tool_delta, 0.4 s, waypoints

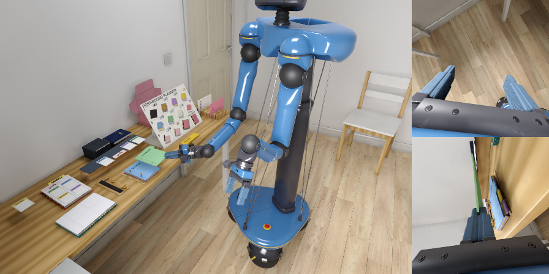R -244 845 1239, -100 9 -1, 9 99 8, 3. L 87 777 836, -30 89 -35, -37 23 90, 94. Base. Camera 919, -2 51 86, 100 4 0

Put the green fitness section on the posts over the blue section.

R500500500500500500497 L500500500 B547522500
